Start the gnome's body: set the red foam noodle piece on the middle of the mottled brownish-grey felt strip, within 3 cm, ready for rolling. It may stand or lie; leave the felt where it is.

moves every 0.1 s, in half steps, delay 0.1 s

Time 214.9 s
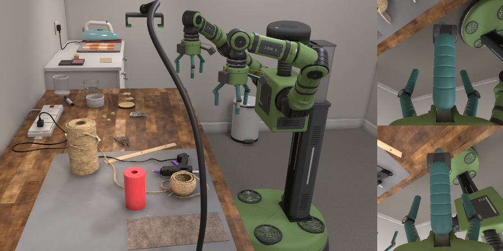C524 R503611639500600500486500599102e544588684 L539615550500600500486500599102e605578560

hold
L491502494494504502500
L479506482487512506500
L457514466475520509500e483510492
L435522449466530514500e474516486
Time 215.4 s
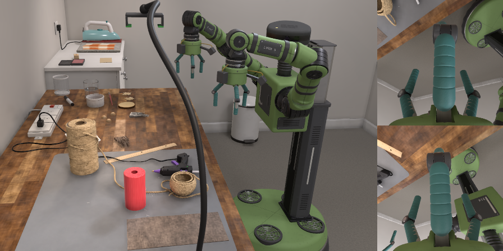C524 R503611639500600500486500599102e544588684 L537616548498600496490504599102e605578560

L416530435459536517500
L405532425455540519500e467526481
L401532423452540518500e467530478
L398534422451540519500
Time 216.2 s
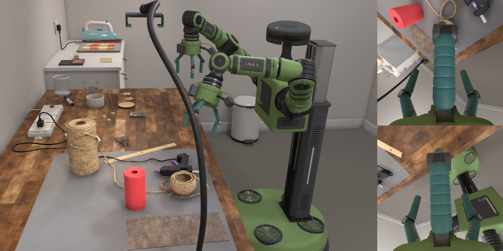C524 R503611639500600500486500599102e544588684 L506626523467583454526555580102e595586555

L401538426452542521500
L404538428452540521500
L416536435455538519500
L427534445460534516500
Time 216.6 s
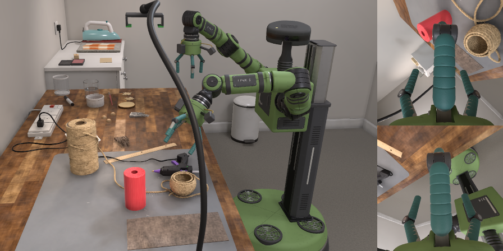C524 R503611639500600500486500599102e544588684 L489633511447563444535577554102e590592552

L444528457466530514500
L460520471474524512500
L477512482482516509500
hold
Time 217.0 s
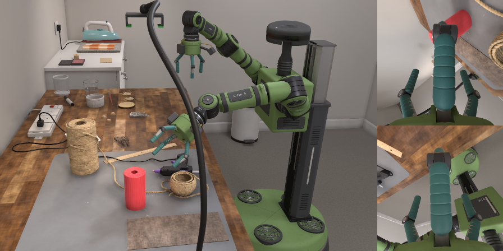C524 R503611639500600500486500599102e544588684 L480638504433548443536588532102e586598549

hold
hold
hold
L488508489
L472518475
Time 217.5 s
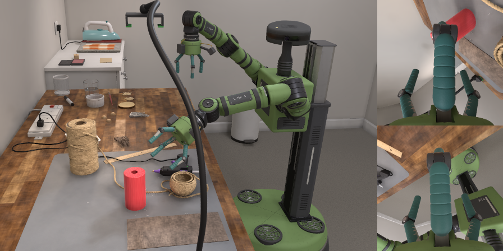C524 R503611639500600500486500599102e544588684 L479638503431545443535589529102e586599548

L449534457
L433546443
L430548442
L438544447500498500500
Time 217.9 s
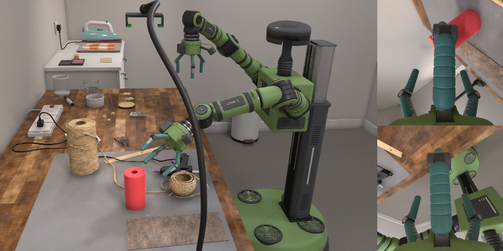C524 R503611639500600500486500599102e544588684 L472643497431546443535589529102e576603551

L454536458e423566532
L467522471500500500460e439550534
L481506486498500501460
L492496498498500501461
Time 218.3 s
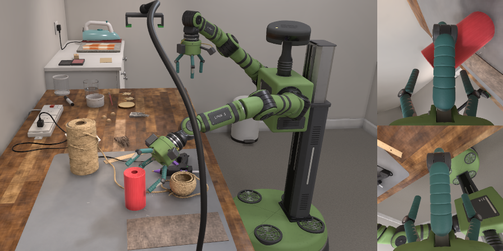C524 R503611639500600500486500599102e544588684 L463650489432547443536589530098e562615556

hold
L501498502
hold
L500498500
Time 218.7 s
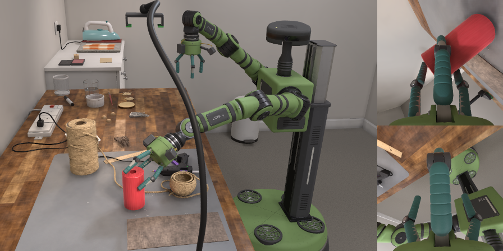C524 R503611639500600500486500599102e544588684 L462649488432546443535589529060e560615557

L500490500
L500480500
L500468500
L500460500
L502460499
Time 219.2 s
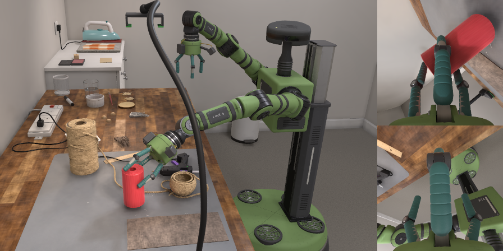C524 R503611639500600500486500599102e544588684 L462647488432546443535589529059e561614558

L502468499
L502482499
L500492500
hold
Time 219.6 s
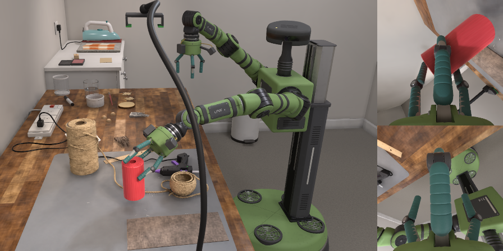C524 R503611639500600500486500599102e544588684 L462641488432546443535589529059e561613558

hold
hold
L516500488500498500500
L534500471500494500500
L566500446499488503500
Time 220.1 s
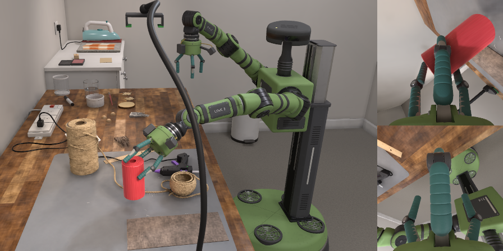C524 R503611639500600500486500599102e544588684 L463641488432546443535589529059e561613558

L588500430499486503500
L604502417500484500500
L607504415500484500500e561480466
L601512420500484500500e551488472
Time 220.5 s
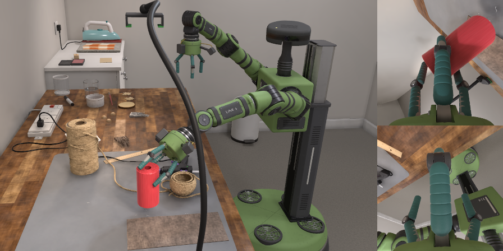C524 R503611639500600500486500599102e544588684 L476640477436545438532589531059e570608552

L588520430500484500500
L567532445500486500500
L546540464500488500500
L525540479500492500500
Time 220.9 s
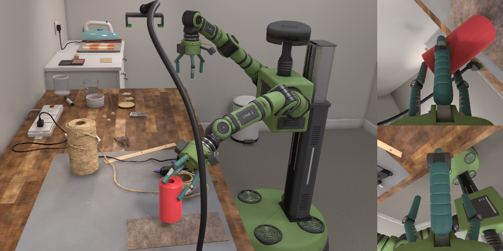C524 R503611639500600500486500599102e544588684 L492643465442545432529589534059e578607548

L511534491500494500500
hold
L500508500
hold
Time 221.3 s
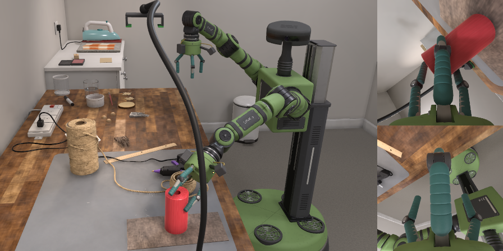C524 R503611639500600500486500599102e545588684 L495649462445545430527589535059e577608548

hold
L500500500
hold
L500500500500500500540
L500500500500500500540
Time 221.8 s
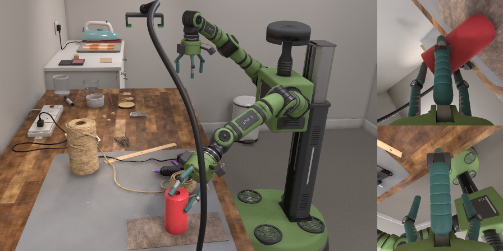C524 R503611639500600500486500599102e545588684 L495650462445545430527589535059e577608548

L500500500500500500540
hold
hold
hold
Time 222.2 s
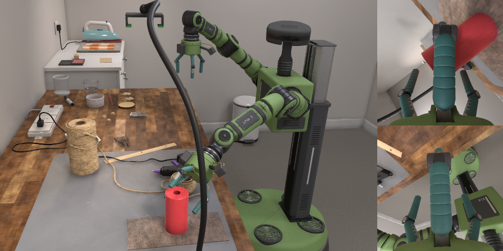C524 R503611639500600500486500599102e545588684 L495650462445545430527589535102e577608548

L503496505
L511492514
L525480532e528446511
L540468548e554428511
L552456564e581424508
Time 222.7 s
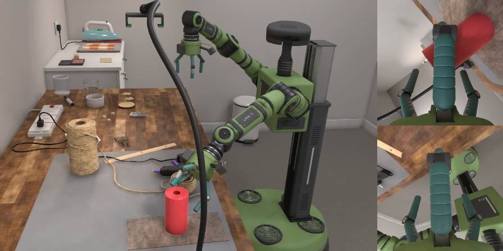C524 R503612639500600500486500599102e545588684 L496648465445545430527590535102e579604549

L559446574e594426509
L559440574e592432515
L555436567e588446515
L544442555e574462512
